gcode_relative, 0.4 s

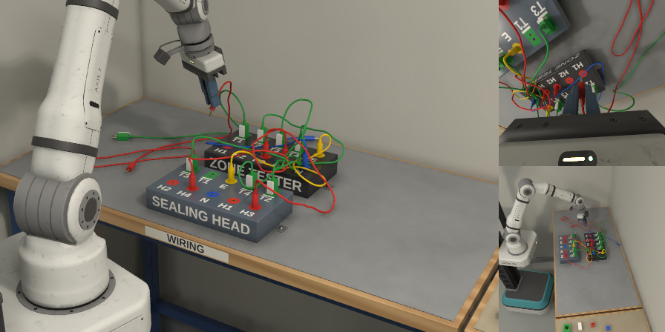R 592 204 175, 25 -6 -97, 20 98 -1, 11. Base. Camera -534 -1001 805, 65 63 -43, 70 -71 2

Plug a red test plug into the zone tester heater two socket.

G91 G1 X24.3 Y-25.7 Z8.0 A-2.9 B-13.9 C-9.2 S0.0
